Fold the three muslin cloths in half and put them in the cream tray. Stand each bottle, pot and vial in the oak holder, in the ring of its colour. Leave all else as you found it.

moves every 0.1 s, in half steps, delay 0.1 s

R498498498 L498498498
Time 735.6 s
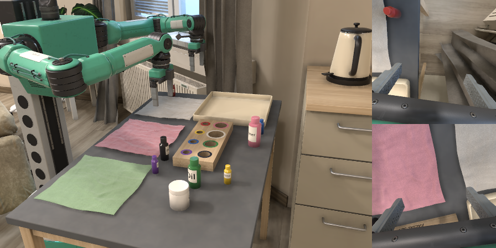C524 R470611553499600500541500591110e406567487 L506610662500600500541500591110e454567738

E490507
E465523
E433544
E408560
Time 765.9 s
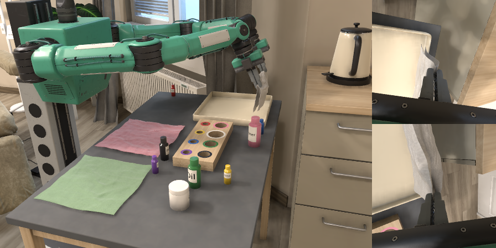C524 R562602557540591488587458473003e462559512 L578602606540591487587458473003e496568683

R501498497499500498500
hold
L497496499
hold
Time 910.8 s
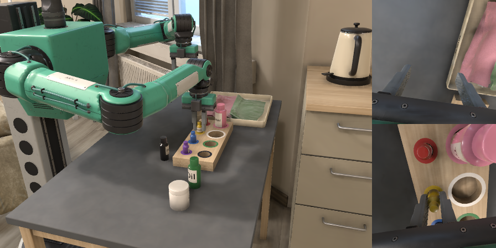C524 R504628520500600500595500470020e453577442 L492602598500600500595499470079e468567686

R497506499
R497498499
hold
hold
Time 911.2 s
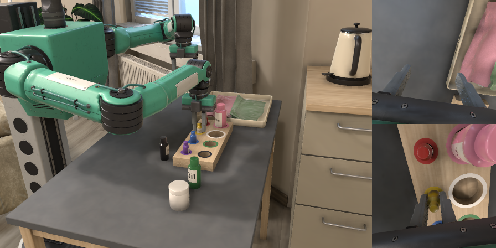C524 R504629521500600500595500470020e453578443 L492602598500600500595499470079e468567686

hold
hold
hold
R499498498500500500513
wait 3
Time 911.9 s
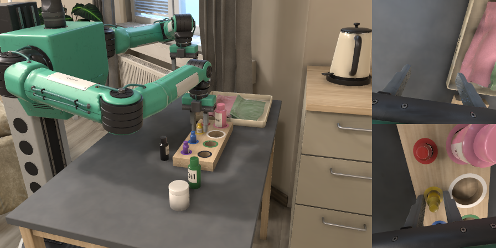C524 R504629521500600500595500470033e453578443 L492602598500600500595499470079e468567686

hold
R497492499
R497486499
R497476499
R497468499
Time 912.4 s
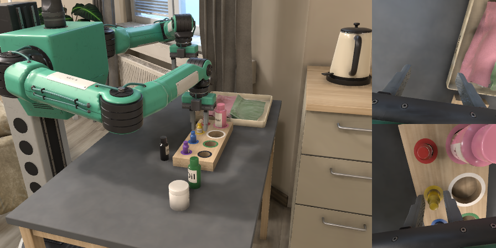C524 R504627521500600500595500470033e453577443 L492602598500600500595499470079e468567686

R499462498
R499462498
R499468498
R497478499
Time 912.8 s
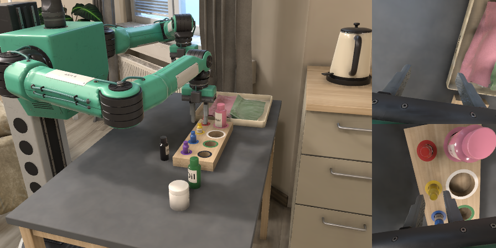C524 R504620521500600500595500470033e454573443 L492602598500600500595499470079e468567686

R497486499
hold
hold
hold
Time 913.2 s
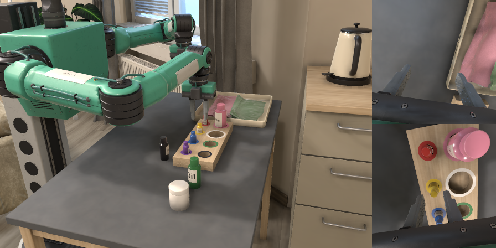C524 R504618521500600500595500470033e454572443 L492602598500600500595499470079e468567686

R497498495
R495496489500500500503
R493492481500498500500
R489488476500496500500
R486486466500492500500
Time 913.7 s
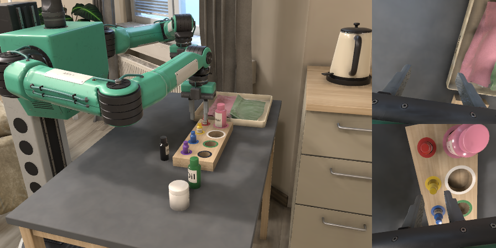C524 R503617519500600500596500471036e453571441 L492602598500600500595499470079e468567686

R485484458500492500504
R483480447500490500500
R480478439500490500504
R476480430500488500500
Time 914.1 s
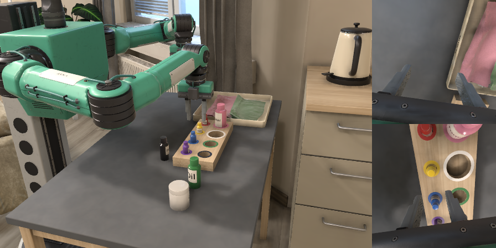C524 R500614510500600500597500476040e449570434 L492602598500600500595499470079e468567686

R474484422500486500505
R475490416500484500500
R477494415500482500505
R477498415500480500500
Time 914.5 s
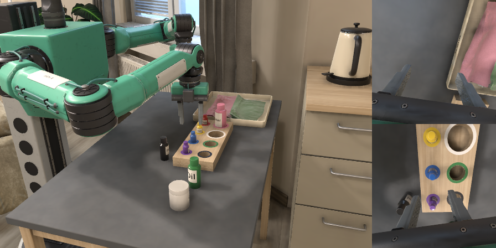C524 R496611494500600500599500486049e439569422 L492602598500600500595499470079e468567686

R474498415500480500505
R476498414498480501500
R475498412498480501505
R477500412500480500500
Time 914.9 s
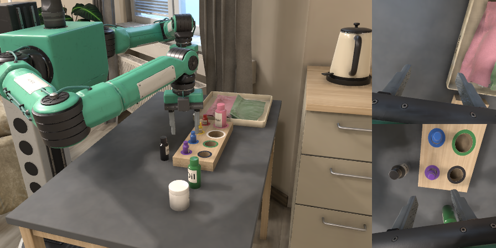C524 R491610476500600500600500501059e426569410 L492602598500600500595499470079e468567686

R478500414500482500506
R480498413500480500500
R483498414498480501505
R487498416498480501500
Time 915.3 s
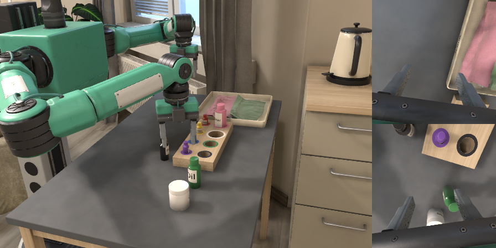C524 R487611458500600500599500516070e413569402 L492602598500600500595499470079e468567686

R490500421499480498500
R494506431499480498500
R498512437500482500504
R503520448498484501500
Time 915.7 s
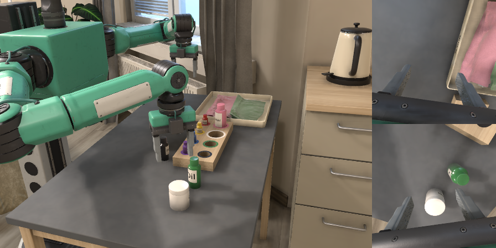C524 R485611441501600500595499531075e403570397 L492601598500600500595499470079e468567686

R505524456498486501500
R505524466500488500500
R504518473500492500500
R503512482499494498500
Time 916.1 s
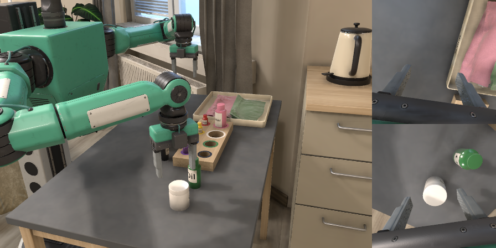C524 R486616431500600500591500541079e400571396 L492602598500600500595499470079e468567686

R501506490
R498502497500498500500
hold
hold
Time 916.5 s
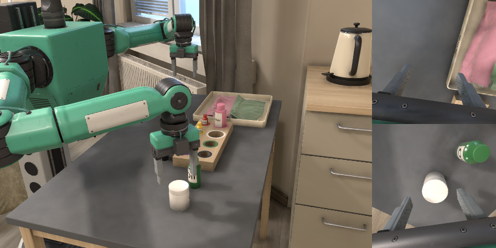C524 R487618428500600500590500544079e399572396 L492602598500600500595499470079e468567686

hold
hold
R499498503
hold
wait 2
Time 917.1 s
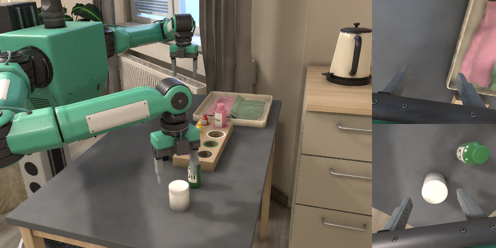C524 R487618429500600500590500544079e400572396 L492602598500600500595499470079e468567686

R498504501
R498510501500500500497
R500520500e500502500
R499528498500500500496
R499530498
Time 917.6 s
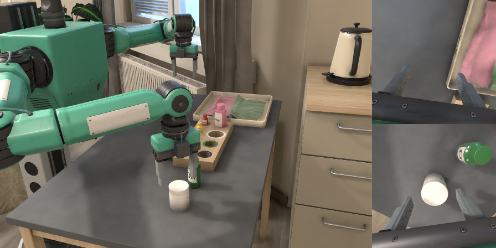C524 R487621429500600500590500544076e400572396 L492602598500600500595499470079e468567686

R499532498500500500496
R500532500
R498532501
R498524501
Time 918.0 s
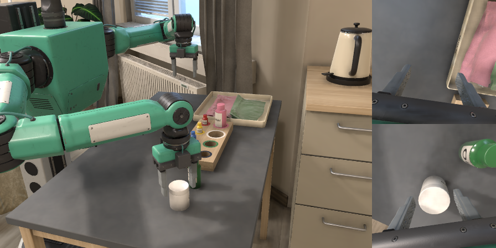C524 R487628428500600500590500544067e400575396 L492601598500600500595499470079e468567686

R498514501
hold
R497500499
R497498499500500500494
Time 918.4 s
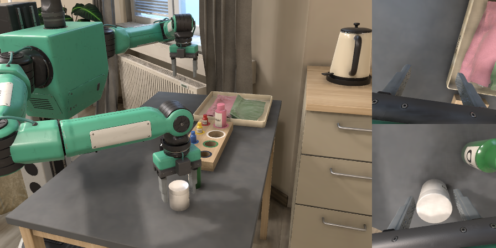C524 R487632429500600500590500544067e400576397 L492602598500600500595499470079e468567686

hold
R498498501500500500494
hold
R498498501499500498494
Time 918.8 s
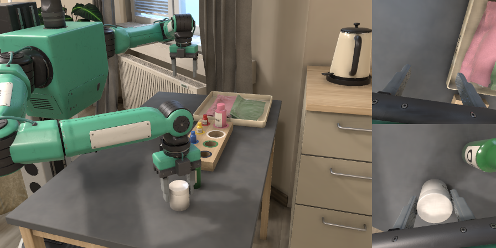C524 R487632429500600500590500544056e400576396 L492602598500600500595499470079e468567686

hold
R497498499500500500494
hold
hold
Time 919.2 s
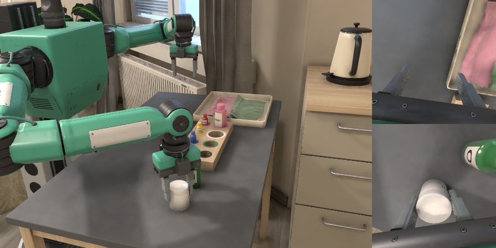C524 R487632429500600500590500544052e399576396 L492602598500600500595499470079e468567686

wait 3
R498496501
R498492501
R500482500
R500476500
R498468501
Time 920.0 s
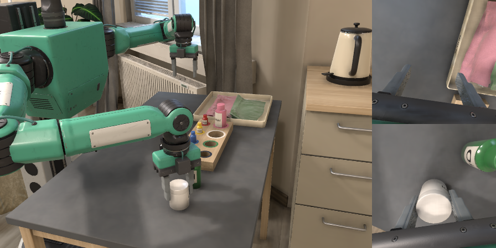C524 R487630429500600500590500544051e400576396 L492602598500600500595499470079e468567686

R497462502
R498454504
R499450506
R500440514
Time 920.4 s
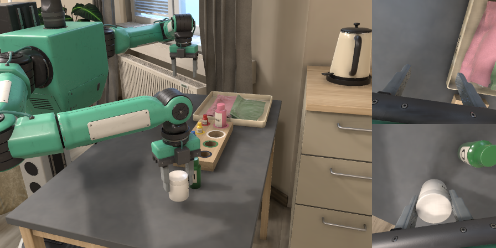C524 R487623429500600500590500544051e400573396 L492601598500600500595499470079e468567686

R497434525
R499438539
R502448548
R512466559e539486516
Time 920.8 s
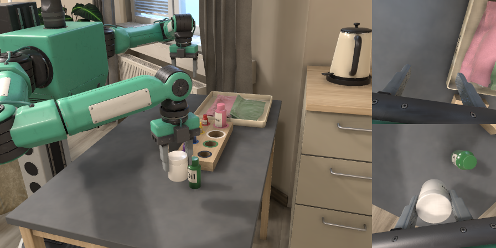C524 R487611434500600500590500544051e402569397 L492601598500600500595499470079e468567686

R518482565e546490520
R525492572e555494527
R529494579
R532494584
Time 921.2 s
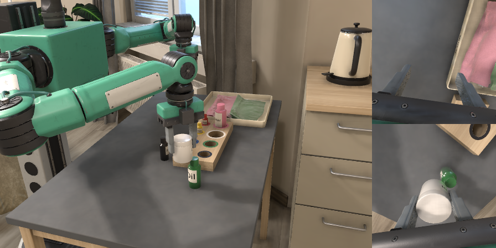C524 R491606447500600500590500544051e412567401 L492602598500600500595500470079e468567686

R533496586
R531496582
R529498579
R529500579
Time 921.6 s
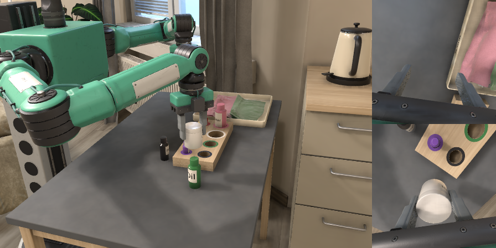C524 R498606465500600499590501544051e425567410 L492602598500600500595500470079e468567686

R529502579
R529504579
R528508577
R530510576
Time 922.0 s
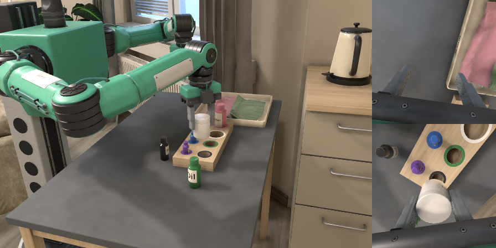C524 R505606482500600499590501544051e437567420 L492602598500600500595499470079e468567686

R528510574
R527512573
R525514569
R521516563
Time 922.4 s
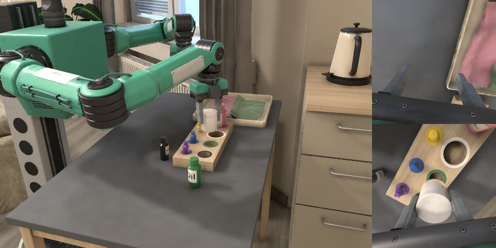C524 R511609498499600499590501544051e447568432 L492602598500600500595499470079e468567686

R518518555
R516522547
R511526540
R507528529
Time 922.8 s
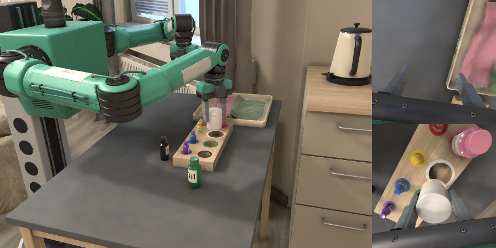C524 R516614510499600499590501544051e454570442 L492602598500600500595499470079e468567686

R505528518
R501524509
R500518504
R498512501
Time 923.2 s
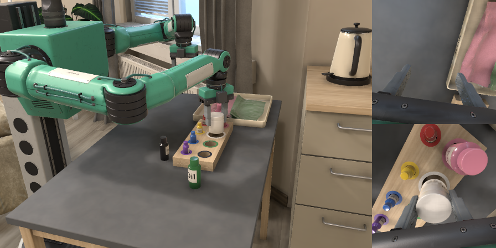C524 R518620515500600499590501544051e456573446 L492602598500600500595499470079e468567686

R498508501
hold
hold
hold
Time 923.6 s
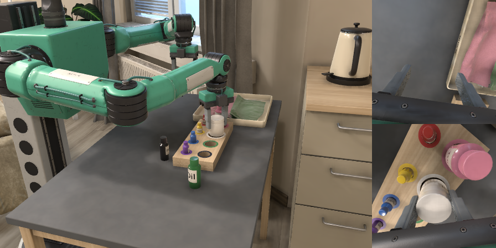C524 R518623516500600499590501544051e456574447 L492602598500600500595499470079e468567686

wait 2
R495496496
hold
R498496497
hold
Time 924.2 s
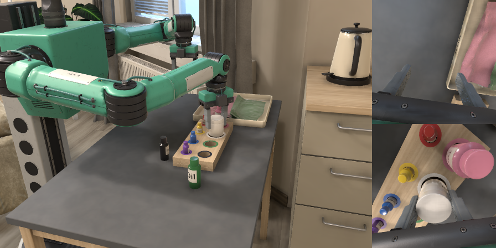C524 R518622515500600500590501544051e456574446 L492602598500600500595499470079e468567686

hold
R496498500
R497498502
R497498502
hold
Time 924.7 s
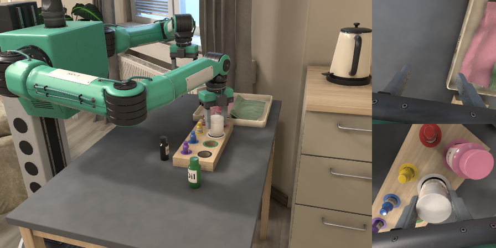C524 R518623515500600499590501544051e456574447 L492602598500600500595499470079e468567686

R496498500
hold
hold
hold
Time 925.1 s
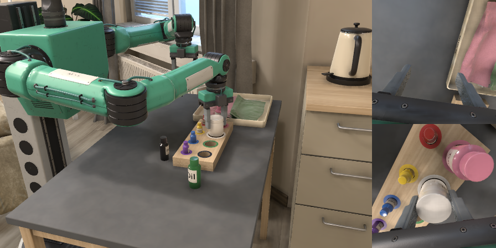C524 R518623516500600499590501544051e456574447 L492602598500600500595499470079e468567686

R499498498
R499500498
R497502499
R496504498
R496506498
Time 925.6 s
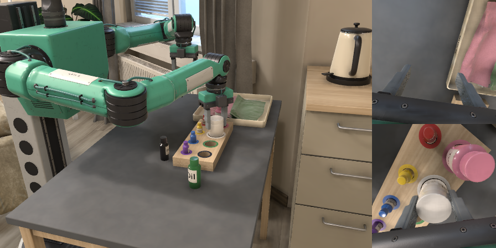C524 R518623516500600500590501544051e456574447 L492602598500600500595499470079e468567686

R499506498
R497506499
R497504499
R497504499
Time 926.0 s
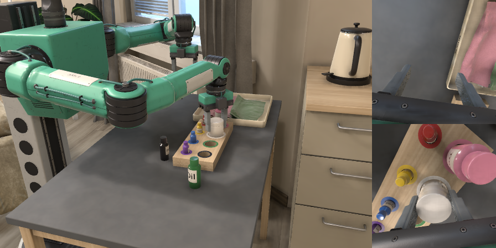C524 R518625516500600500590501544051e456575447 L492602598500600500595499470079e468567686

R497506499
R497506499
R498506497
R498506497
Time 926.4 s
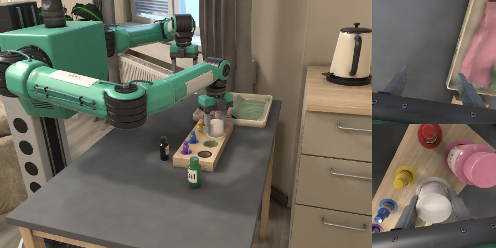C524 R518627516500600499590501544051e455576447 L492602598500600500595499470079e468567686

R497506499
R497504499
R497504499
R497508499
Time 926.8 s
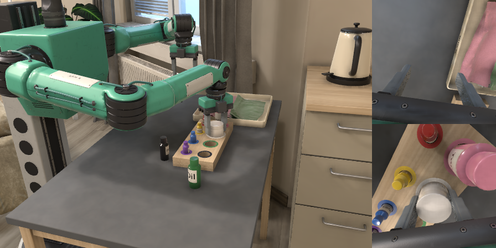C524 R518628516500600500590501544052e455577447 L492602598500600500595499470079e468567686

R497498499
hold
hold
hold
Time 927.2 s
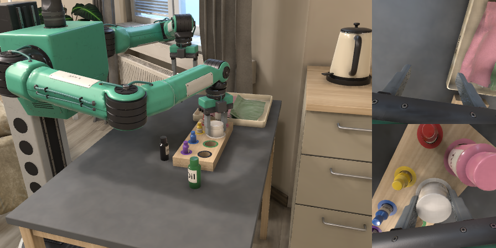C524 R518628516500600499590501544051e455577447 L492602598500600500595499470079e468567686

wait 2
R499498498500500500511
hold
R497498499
hold
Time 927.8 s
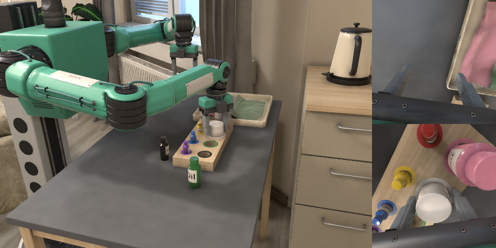C524 R518628516499600499590501544062e455577447 L492602598500600500595499470079e468567686

R497494499
R499486498
R499476498
R497464499
R497458499
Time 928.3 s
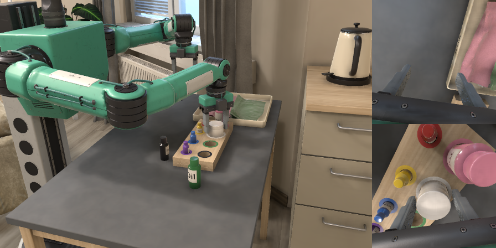C524 R518626516500600499590501544062e456575447 L492602598500600500595499470079e468567686

R496454498
R497460499
R497470499
R497482499
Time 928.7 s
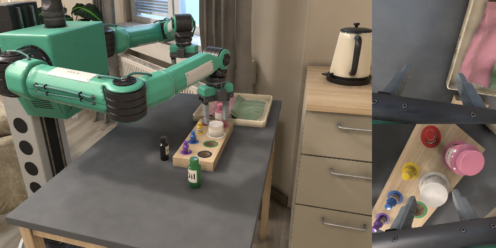C524 R518617516500600499590501544062e456571447 L492602598500600500595499470079e468567686

hold
hold
hold
hold
R496498493502502499500
